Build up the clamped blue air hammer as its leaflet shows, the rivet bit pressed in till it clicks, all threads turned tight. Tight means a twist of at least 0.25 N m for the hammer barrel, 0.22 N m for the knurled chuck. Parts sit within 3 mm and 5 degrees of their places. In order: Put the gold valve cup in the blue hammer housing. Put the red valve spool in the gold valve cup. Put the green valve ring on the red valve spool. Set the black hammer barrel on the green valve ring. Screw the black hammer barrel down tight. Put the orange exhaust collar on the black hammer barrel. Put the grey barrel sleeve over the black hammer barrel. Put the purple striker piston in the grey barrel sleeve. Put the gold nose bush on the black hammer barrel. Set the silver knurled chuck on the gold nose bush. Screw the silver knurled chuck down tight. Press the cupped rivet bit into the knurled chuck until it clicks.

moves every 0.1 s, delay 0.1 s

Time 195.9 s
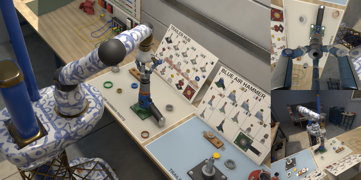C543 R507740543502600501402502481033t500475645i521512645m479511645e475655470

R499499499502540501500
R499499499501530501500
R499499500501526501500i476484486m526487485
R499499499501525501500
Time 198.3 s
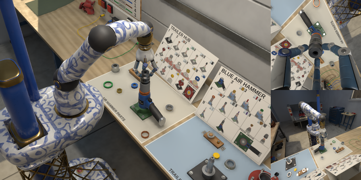C543 R507738543502600502409501541049t500466646i529512645m474519646e467647476

R500489500498449499500t500500501m497499500e515519483
R500489500499449499500t500500501
R500490500499449499500
R500490500499449499500
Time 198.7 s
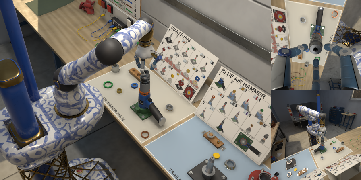C543 R507734543502600502407502464053t500466647i530516646m471518646e474655468

R500491500498454499500
R500494500499473499500e509512496
hold
hold
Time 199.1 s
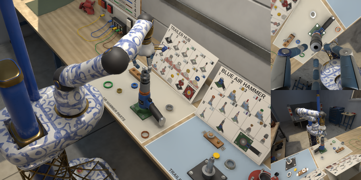C543 R507730543502600502438503421053t500466647i530516646m471518646e479662465

R499499501500500500500
R499492505501497498500
R500485511501493496500
R500486520502489494500
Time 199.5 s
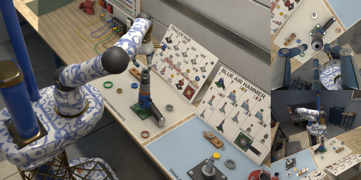C543 R507728544504600503441505419053t500466647i530516646m471518646e479662465

R499491529504486492500t500503500i498500501m501498501
R499496532504485491500t500506500i496499501m503497501
R499500533504485491500i496498500m504497500
R499505533505485490500t500504500i495497500m505497500
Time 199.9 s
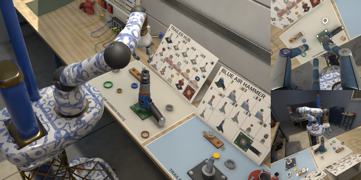C543 R507725557514599509461514409047t500469647i528516647m472516647e480661470

R499511533506486490500t500506498i492495497m508496497
R499518533506485490500t500501500i498499500m502499500e512509513
R499523534504484491500e515511516
R500530534500484495500e519514526
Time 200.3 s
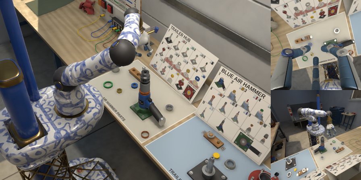C543 R507731572525595521486525404036t500474646i522513646m478513646e485662477

R500534533496485500500e522519534
R501535531493485504500e523524539
R501535527491486506500e521526541
R501535525490487508500e518528542
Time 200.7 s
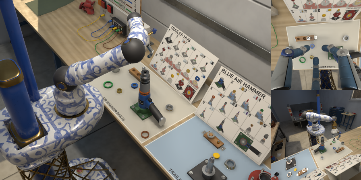C543 R506745586518597519508517402039t500473647i524514647m476514647e494670491

R501536525489488508500e514531544
R501535524490488507500
R500534523491488506500
R500529519494490505500
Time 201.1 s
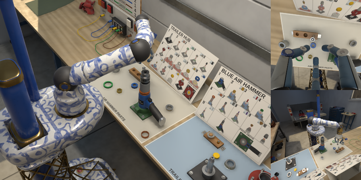C543 R506761597504600505526503403039t500473647i524514647m476514647e500684511

R500522514496492503500
R500512507
hold
hold
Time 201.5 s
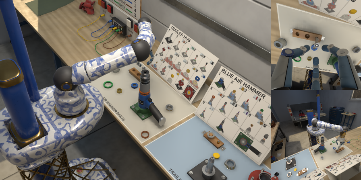C543 R506769602499600499535499406039t500473647i524514647m476514647e500692522

hold
hold
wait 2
R501509501
R502518501
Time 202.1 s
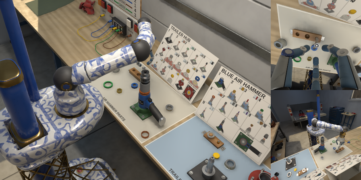C543 R506769602500600500535500406039t500473647i524514647m476514647e500691522

R502525500
R501528500
R500529500501499500500
R500528500e503517502
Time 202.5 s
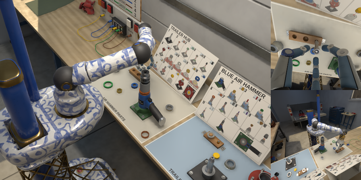C543 R507779602500600499535499406039t500473647i524514647m476514647e501697523

R500524500e503517500
R500519500
R500510500
hold
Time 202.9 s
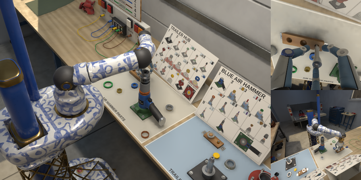C543 R507790602499600500535500406039t500473647i524514647m476514647e502703524

hold
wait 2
Rt500505500i496497500m505497500
hold
Rt500505500i495497500
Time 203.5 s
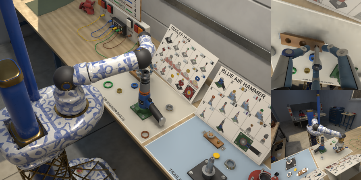C543 R507790602500600500535500406038t500473647i523514647m477513647e502704524

Rt500505500i495498500m505497500
Rt500505500i495498500m505497500
Rt500505500i495498500m505497500
Rt500505500i495497500m505497500
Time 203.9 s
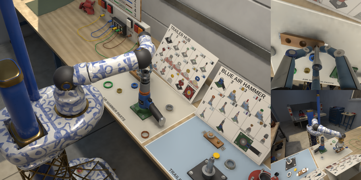C543 R507790602500600500535500406022t500481647i517510647m484509647e502704524

Rt500505500i495497500m505497500
Rt500505500i495497500m505497500
Rt500505500i495497500m505497500
Rt500505500i499500500m501500500
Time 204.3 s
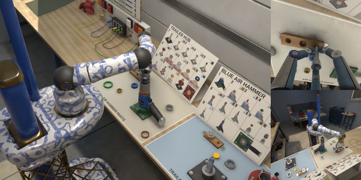C543 R507790602500600500535500406011t500487647i513507647m488506647e502704524

Ri500500499m501500499
Rt500508495i487493492m514493492
Rt500515490i476486484m524486483
Rt500521485i469482476m531482475
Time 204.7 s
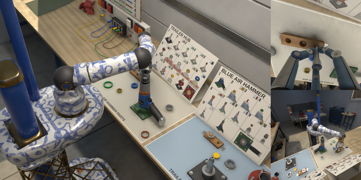C543 R507790602500600500535500406008t500490646i512507647m489506647e502704524

Ri470483477m530484476
Rt500520487i471484478m530485477
hold
hold
R499488500
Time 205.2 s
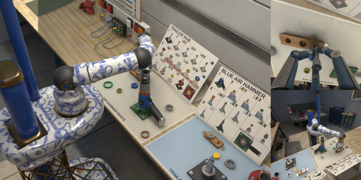C543 R507790602500600500535500406006t500491645i511506646m490505646e502704524

R499476499
R500467495500501500500
R501463490500502500500
R500458484500503500500
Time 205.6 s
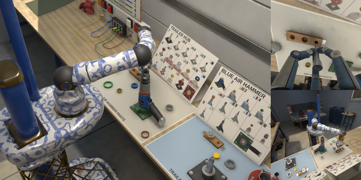C543 R506782601500600500535500406006t500491645i511506646m490505646e502698522

R499454479500503500500
R499452477499503501500e496474475
R500452476499504501500e494475475
R500453476500504501500e492475475
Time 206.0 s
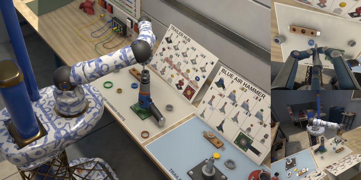C543 R506762593500600501531501405006t500491645i511506646m490505646e501686512

R499453475500504501500i470485478m531486477e491476476
R499454473499505501500e490477475
R500456470499506501500
R500460466499506500500
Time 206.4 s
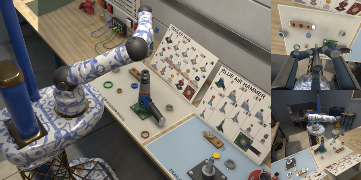C543 R506742582500600501524501403006t500491645i511506646m490505647e497675500

R499464462499507500500
R499469457499509501500
R499475454500510501500
R499483453500511501500e481493460
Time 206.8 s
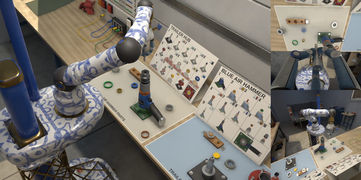C543 R506724563501600501511501401006t500491645i511506646m490505647e490666485

R499489454499511501500e482497463
R500494462499509501500
R500498473499507501500
R500500486499504501500t500519488i470485477m531487476
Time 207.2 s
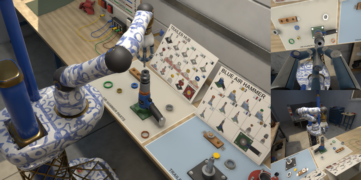C543 R506720545500600501497501400006t500491645i511506646m490505647e481663468

hold
hold
hold
hold
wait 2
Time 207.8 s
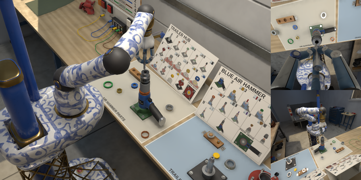C543 R506721543500600500495500400006t500491645i511506646m490505647e480663466

R501501500499500500500
R502503500498500500500
R502504500498500500500
R502504500498500500500
R502504500497500500500
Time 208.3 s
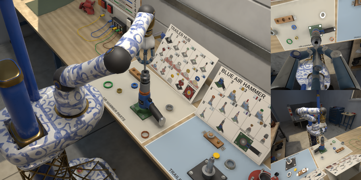C543 R507722543500600498495498400006t500491645i511506646m490505647e481663467

R501505501
R500505501
R500505500
R500505500
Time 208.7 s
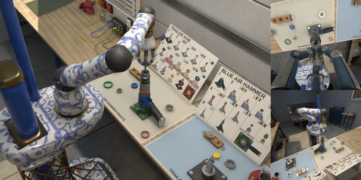C543 R507724543499600495495495400006t500491645i511506646m490505647e482663469

R500505500
R500505500t500518489i469486477m531487477
R500505500
R500505500
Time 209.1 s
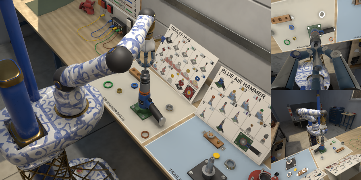C543 R507726543500600495495495400006t500491645i511506646m490505647e482664468

R500505500
R500505500
R500505500
R500505500
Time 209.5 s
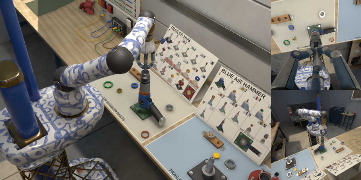C543 R507729543500600495495495400006t500491645i511506646m490506647e483665468

R500505500
R500505500
R500505500
R500505500
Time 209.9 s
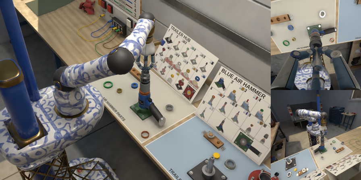C543 R507731543500600495495495400006t500491645i511506646m490506647e483665468

R499504500
R499502500
R500499500
hold
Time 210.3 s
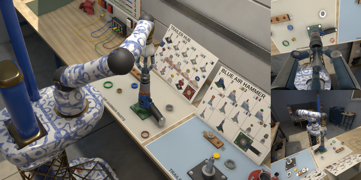C543 R507733543500600495495495400006t500491645i511506646m490506647e484666468

Rm532488476
hold
hold
hold
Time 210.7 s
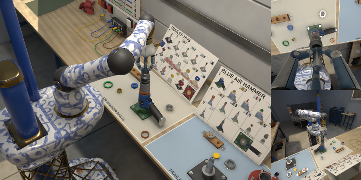C543 R507733543500600495495495400006t500491645i511506646m490506647e484666468

R500500499
R500501499
R500503500
R500504500
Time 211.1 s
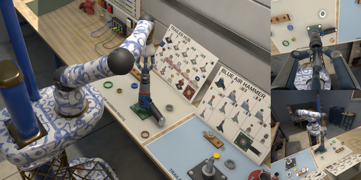C543 R507733543500600495495495400006t500491645i511506646m490506646e483666468

R500505500
R501506500t500517490i469486477
R501507500
R500509500
R500509499
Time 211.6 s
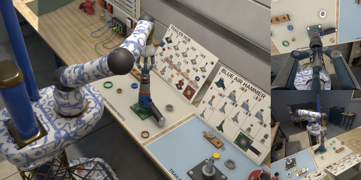C543 R507734543500600496495496400006t500491645i511506646m490506646e484666468

R501499500t500520488i471483478m528483478
hold
R500501500
hold
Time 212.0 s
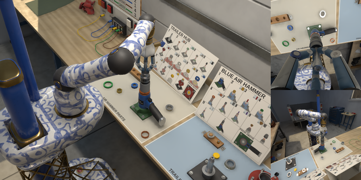C543 R507733543500600495495495400006t500491645i511506646m490505646e484666468

Rt500520487m530485477
hold
R500500499
R500498499
R500496500
hold
hold
Ri471484478m530486477
hold
hold
R500499500
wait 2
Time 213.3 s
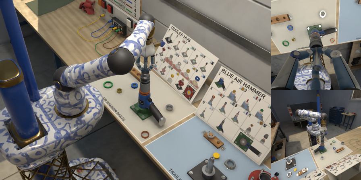C543 R507733543500600495495495400006t500491645i511506647m490505647e483665468

hold
R500499500
Rm531487477
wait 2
R500498500t500515491i477487485m524489484
R500497499500501500500t500505498i492495496m509496496
Rt500499500i501500500m499500500
Rt500499500i501501500
Rt500499499i501501499m499501499
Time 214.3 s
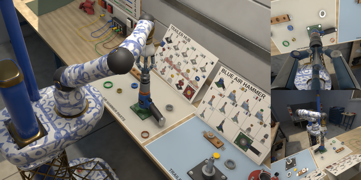C543 R507733543500600495494495400009t500489646i512506647m489506647e483665468

Rt500499499i501501499m499501499
Rt500495499i504503499m495503499
R500498500t500487500i509506500m490507500
R500488500t500483501i513508500m487508500
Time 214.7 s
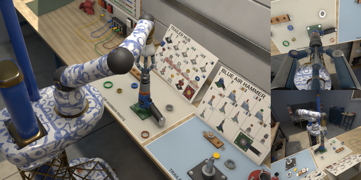C543 R507733543500600495494495400016t500485645i515508646m486507646e483665468

R500477500t500481501i515509500m485509500
R500468500500499500500t500485501i513507500m487508500
R501464498501500499500t500491500i508505500
R505465493503502494500
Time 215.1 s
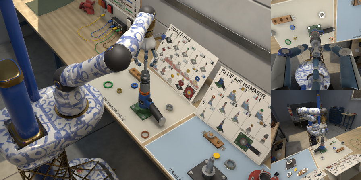C543 R507721543500600496494496400054t500464647i530517646m470517647e481662469

R510468486505504488500
R513478482506506486500e478495476
R514487482506506485500e479500474
R514493483506506484500
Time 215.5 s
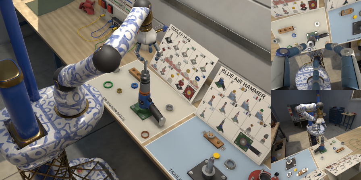C543 R513710537517598504488506401060t500462646i533519646m467519647e472658461

R513494483506506484500
R513495482506505484500
R514497482506505484500
R514497482505505483500
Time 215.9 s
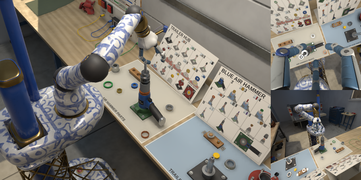C543 R520707530541591511483519403060t500462646i533519646m467519647e463659450

R514498483505506483500
R514499483504506484500
R514499483504505486500
R511500485503504489500
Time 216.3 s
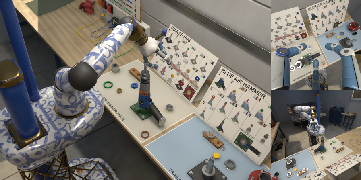C543 R527706523563577512480531407060t500462646i533519646m467519647e454662442

R509500488502503492500
R505500494501502495500
hold
R500500500
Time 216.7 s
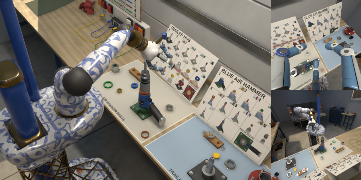C543 R530706519571570512480536409060t500462646i533519646m467519647e449664438

hold
hold
hold
hold
